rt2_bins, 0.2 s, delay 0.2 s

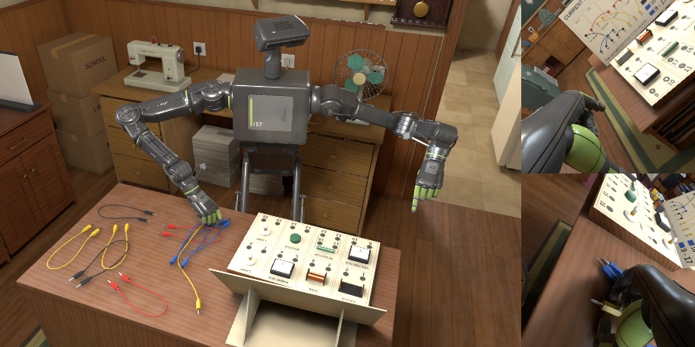R 344 -200 775, 0 -1 -100, 49 87 0, 14, tips 17 26 106, 18 66 106, 6 43 73, -10 40 65, -22 39 59. L 380 503 969, 0 -1 -100, -92 39 0, 72, tips 15 12 123, 15 -106 124, 6 -44 74, -10 -40 66, -22 -39 60. Base. Camera 1494 65 1827, -81 -6 -58, -8 100 1

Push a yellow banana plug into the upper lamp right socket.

0 128 128 148 128 128 128 225 127 120 131 126 137 132 128 128 130 128 128 131 128 128 130 128 128 128 128 128 128 64 128 128 128 128 128 128 128 128 128 128 128 128 128 128 128 128 128 128
